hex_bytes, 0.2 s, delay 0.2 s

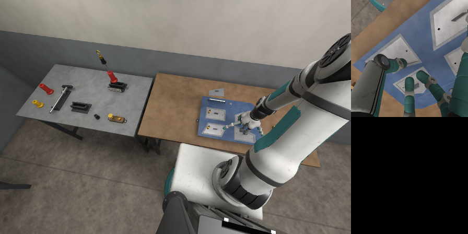R 409 787 320, -1 100 0, 18 0 98, 25, tips 0 -21 147, 112 -36 129, 12 17 147, -12 17 147, -111 -36 131. Base. Camera 922, 0 90 44, 100 0 0

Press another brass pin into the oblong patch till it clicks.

58B820803800800800D65800800800800800800800800800800800800800800800800800800
